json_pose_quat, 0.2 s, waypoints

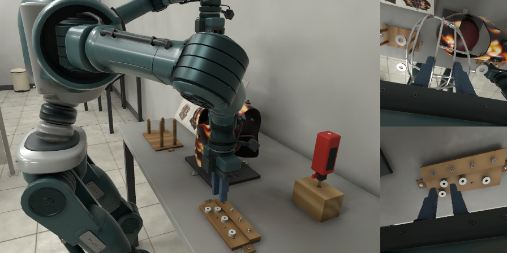R 347 -271 65, 1 -1 -100, 11 -99 1, 25. L 426 38 377, 0 0 -100, 10 -100 0, 37. Base. Camera 66 -847 489, 30 89 -35, 95 -32 2
{"right": {"position": [0.347, -0.271, 0.065], "rotation": [0.006, 0.998, 0.057, 0.004], "gripper": 0.025}, "left": {"position": [0.426, 0.038, 0.377], "rotation": [0.000, -0.999, -0.049, 0.000], "gripper": 0.037}, "base": [0.000, 0.000, 0.000]}

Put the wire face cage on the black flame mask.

{"left": {"position": [0.447, -0.011, 0.380], "rotation": [-0.001, -0.999, -0.048, -0.002], "gripper": 0.028}}
